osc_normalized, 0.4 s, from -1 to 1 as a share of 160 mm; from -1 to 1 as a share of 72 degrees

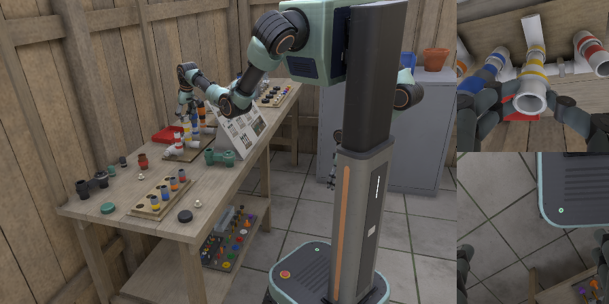R 120 -236 620, 0 0 -100, 0 100 0, 126, tips 0 -75 146, 12 74 147, -12 74 147. L 654 239 947, 30 2 -95, -25 97 -6, 24, tips 0 20 144, 12 -21 146, -12 -21 146. Base. Camera -625 957 1451, 72 -54 -43, -63 -78 -8

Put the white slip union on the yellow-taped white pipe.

[-0.002, 0.000, 0.000, 0.000, 0.000, 0.000, -1.00, 0.000, 0.000, 0.000, 0.000, 0.000, 0.000, 0.000, 0.000, 0.000, -0.006, -0.004, -0.004, 0.000, 0.000, 0.000, 0.69, 0.000, 0.210, 0.108, 0.000, -0.164, 0.065, 0.000, -0.173, 0.072, 0.000, 0.000, 0.000]
